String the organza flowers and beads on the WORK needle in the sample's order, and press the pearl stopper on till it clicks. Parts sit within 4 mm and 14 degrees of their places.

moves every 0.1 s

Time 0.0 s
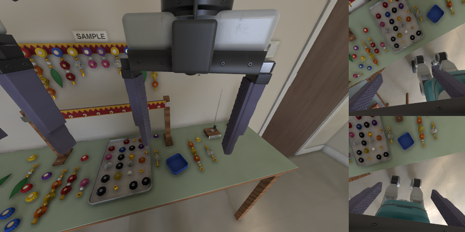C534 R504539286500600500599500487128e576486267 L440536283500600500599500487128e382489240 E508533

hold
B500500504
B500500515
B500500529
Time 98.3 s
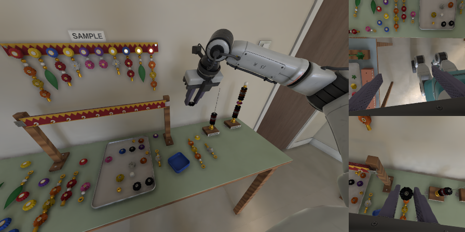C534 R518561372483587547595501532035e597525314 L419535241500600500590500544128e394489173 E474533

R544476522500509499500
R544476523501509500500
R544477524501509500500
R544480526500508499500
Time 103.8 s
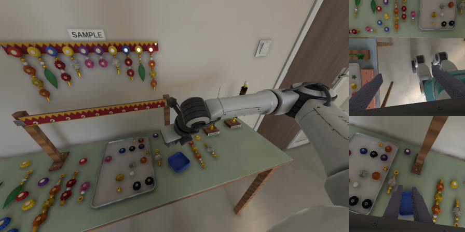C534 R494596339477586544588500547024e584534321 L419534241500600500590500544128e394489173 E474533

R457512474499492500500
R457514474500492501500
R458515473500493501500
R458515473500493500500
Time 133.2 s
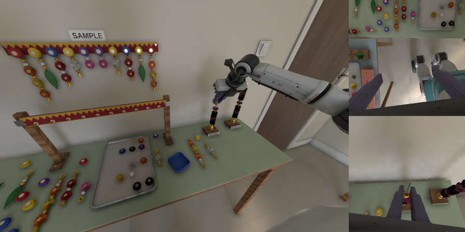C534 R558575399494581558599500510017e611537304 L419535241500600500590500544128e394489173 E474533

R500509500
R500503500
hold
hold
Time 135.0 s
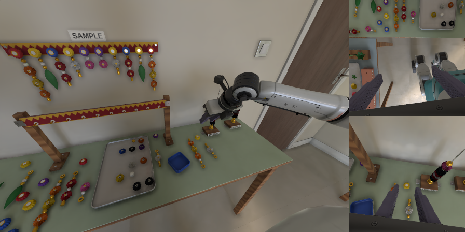C534 R537582365484582555596499529042e616538299 L419535241500600500590500544128e394489173 E474533

R459514471498489500500
R459515471498490500500
R459515472499490500500
R459515472499489500500
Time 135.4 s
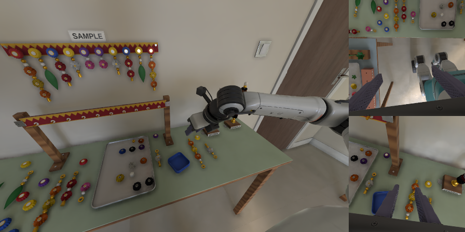C534 R517590350475583549589500546042e608539307 L419536241500600500590500544128e394489173 E474533

R459515472498489500500e475500520
R460516471498490499500
R460516472499490499500
R460518472499490500500
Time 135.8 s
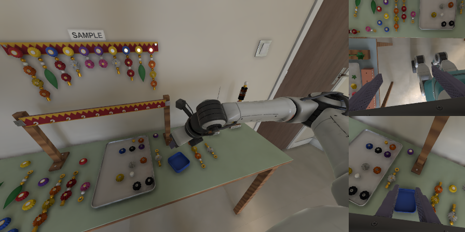C534 R501595339470585544582499558042e595539317 L419535241500600500590500544128e394489173 E474533

R460518472499490500500
R460518472499490500500
R461518472499490500500
R461519472499490499500
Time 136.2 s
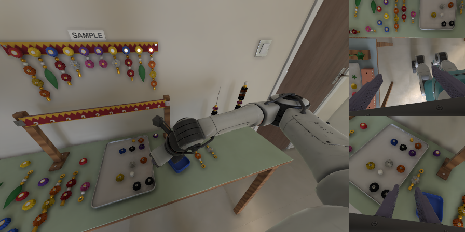C534 R481604325463585537571500571042e577543324 L419535241500600500590500544128e394489173 E474533

R461519473499490499500
R462519473499490500500
R465518475499491500500
R474513481499493500500
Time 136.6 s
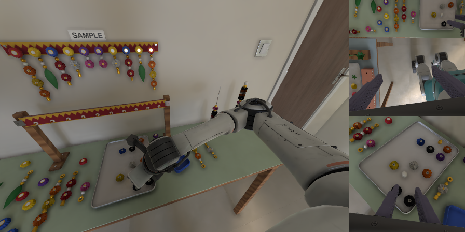C534 R464613313460586530560500580042e558549326 L419535241500600500590500544128e394489173 E474533

R484508488500495500500
R493504495
hold
hold
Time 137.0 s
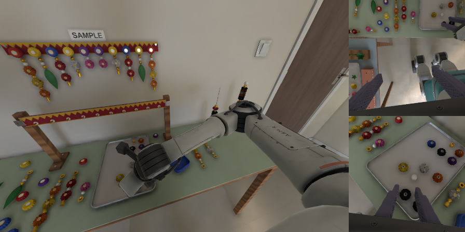C534 R460615310459587528556500583042e554550326 L419535241500600500590500544128e394489173 E474533

hold
hold
R499509500
R499517500
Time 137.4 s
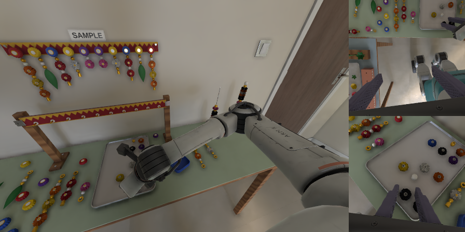C534 R460618310459587528556500583042e554551326 L419535241500600500590500544128e394489173 E474533

R499518500
R500515500500500500497
R500509500
R500504499
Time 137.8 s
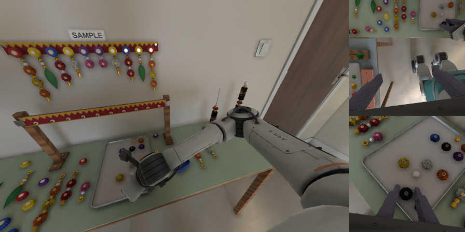C534 R460623310459586528556500583039e554555325 L419535241500600500590500544128e394489173 E474533

R500501499500500500497
R500500500
R500500500500500500497
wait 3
R500492500
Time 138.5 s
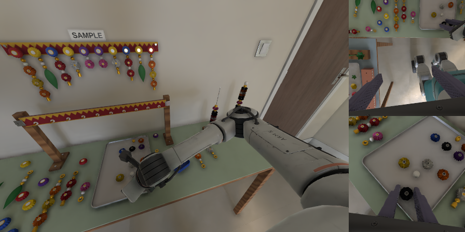C534 R460623310459587528556500583035e554555325 L419535241500600500590500544128e394489173 E474533

R501482501
R505469505500501500500
R512460510500503500500
R521460517499506500500e521472501
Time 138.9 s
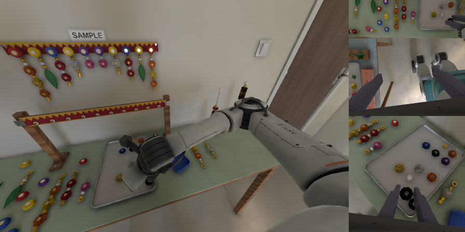C534 R463608313459586529559500581035e557548326 L419535241500600500590500544128e394489173 E474533

R528465524500508500500
R532470528500509500500
R535473529500510499500
R536474530500510499500
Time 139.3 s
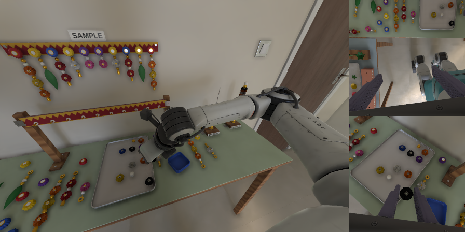C534 R476597324463587534568500573035e572539325 L419535241500600500590500544128e394489173 E474533

R536475530500510500500
R536475530500510500500
R535475530500510500500
R535475530500510499500
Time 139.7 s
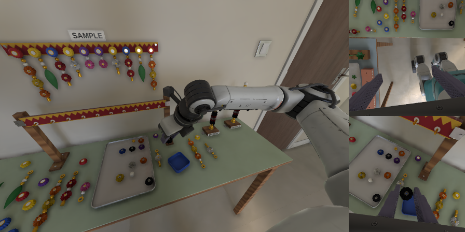C534 R492585337468586539579501562035e588535320 L419535241500600500590500544128e394489173 E474533

R536475530500510499500
R536474530500510500500
R536475530500510500500
R536475530501510499500
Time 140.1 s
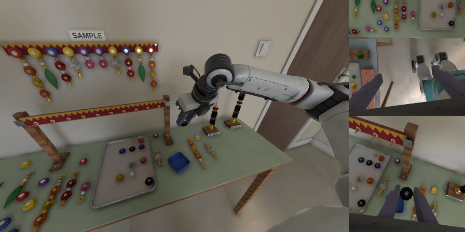C534 R510573352476587544588501548035e598533314 L419535241500600500590500544128e394489173 E474533

R536475530501510499500e513492490
R536474530500510500500
R536474530500510500500
R535475529500510500500
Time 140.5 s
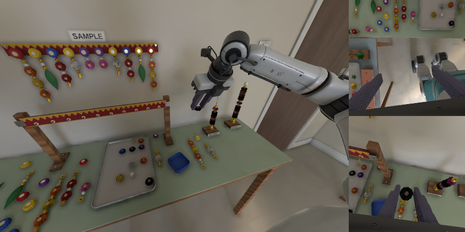C534 R526561366483587546594501534035e603530310 L419536241500600500590500544128e394489173 E474533

R536475530501510499500
R536475530501510499500
R536476531501510500500
R535478532500509500500
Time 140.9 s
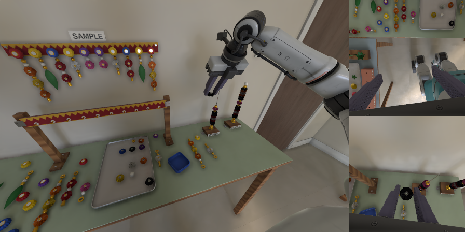C534 R542551379490587549598501520035e604529309 L419536241500600500590500544128e394490173 E474533

R535480534500508499500
R533485536501507499500
R529490536501505500500e493492503
R522496529501503500500
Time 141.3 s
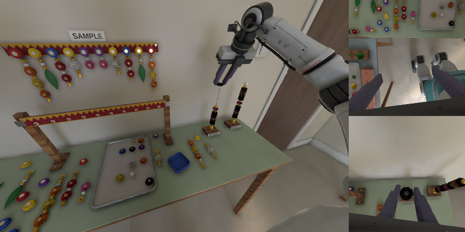C534 R556545394494587549599501511035e600525311 L419536241500600500590500544128e394489173 E474533

R513500519
R505501510
hold
hold
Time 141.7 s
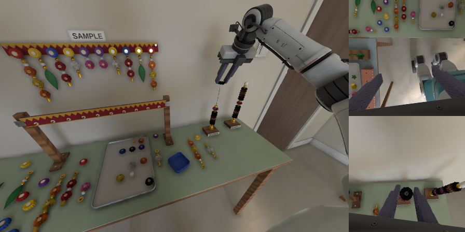C534 R558545398495587549599500510035e599525312 L419535241500600500590500544128e394489173 E474533

hold
R500506500
R500511500
R500512500
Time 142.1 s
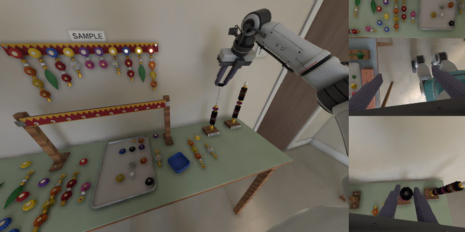C534 R558548398495587550599500510035e600526311 L419535241500600500590500544128e394489173 E474533

R500513500
R499517499
R500522500
R500532500
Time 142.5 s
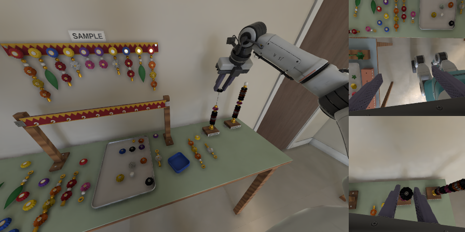C534 R558557398495587550599500510035e602529310 L419535241500600500590500544128e394489173 E474533

R500539500
R500537500
R500531500
R500523500
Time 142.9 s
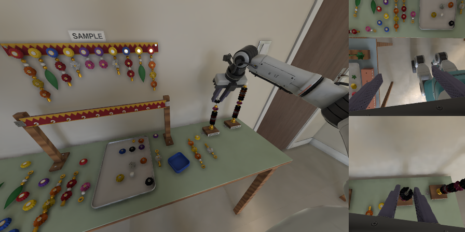C534 R558571398495587550599500510035e606534308 L419535241500600500590500544128e394489173 E474533

R500516500500500500506
R500509500
hold
hold
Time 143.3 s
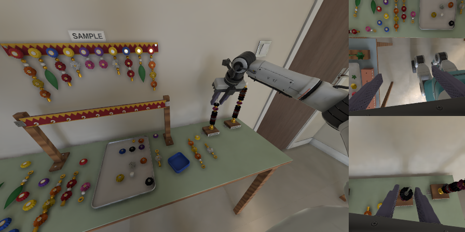C534 R558575398495587550599500510041e607536308 L419535241500600500590500544128e394489173 E474533

hold
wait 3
R501499492
R502499482
R501499468500499500500
